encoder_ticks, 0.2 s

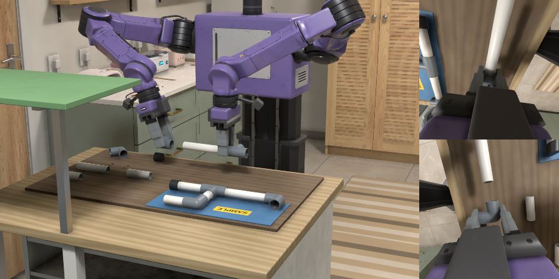R joints 109 47 60 117 -56 -62 -17, 431 -92 86, -3 34 -94, 100 8 -1, 46. L joints 119 31 52 115 -54 -71 6, 425 100 84, 0 -1 -100, -100 -8 0, 27. Torso joints 771. Base. Camera 1968 907 595, -84 -47 -27, -48 88 -1
3286,2579,2733,3375,1408,1338,1849,46,3405,2398,2640,3359,1429,1237,2117,27,771,0,0,2048

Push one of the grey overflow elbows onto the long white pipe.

3288,2555,2735,3372,1404,1346,1865,36,3405,2399,2640,3360,1428,1237,2116,0,771,0,0,2048
